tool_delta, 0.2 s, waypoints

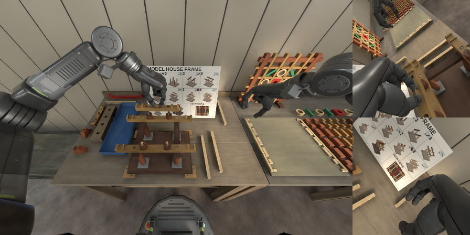R 291 326 322, 0 100 -1, -42 0 91, 38, tips 15 20 125, 24 74 125, 6 73 126, -10 40 66, -21 39 59. L -73 300 334, 0 100 0, -100 0 0, 1, tips 18 -35 124, 19 -58 126, 6 -45 63, -10 -43 56, -22 -42 51. Base. Head 0 45. Camera 1348, 0 75 66, 100 0 0

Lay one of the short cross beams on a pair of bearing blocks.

R500500500t500500500i500499500m500499500r500500500l500500500 L497501507502496500499t503477491i501522490m500500500r500501501l500500500 B500500500 E500499
